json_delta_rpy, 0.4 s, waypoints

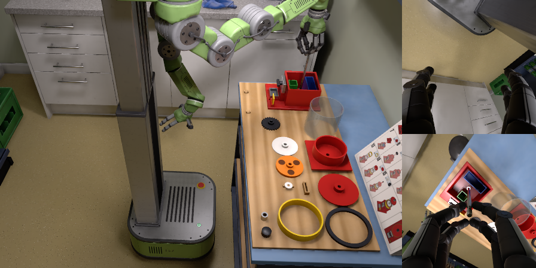R 562 160 1121, 1 -1 -100, 68 -73 1, 10, tips 18 -12 147, 18 14 147, -18 8 145, -18 -8 146. L -1 258 590, -44 24 -87, -80 -55 25, 126, tips 18 74 147, 18 -74 147, -18 -74 147, -18 74 147. Base. Camera 177 -1184 1939, -2 71 -70, 100 4 1

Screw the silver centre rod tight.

{"right": {"position": {"x": 14.6, "y": -5.6, "z": 0.0}, "rotation": {"roll": 0.1, "pitch": 0.6, "yaw": 49.9}, "grip": 0.14, "thumb": {"thumb_x": 0.0, "thumb_y": -4.7, "thumb_z": 0.0}, "index": {"index_x": 0.0, "index_y": 2.7, "index_z": -0.3}, "middle": {"middle_x": 0.0, "middle_y": 7.0, "middle_z": 1.0}, "ring": {"ring_x": 0.0, "ring_y": -7.0, "ring_z": 1.0}}, "left": {"position": {"x": -0.8, "y": -0.1, "z": 0.0}, "rotation": {"roll": 0.0, "pitch": 0.1, "yaw": 0.0}}}
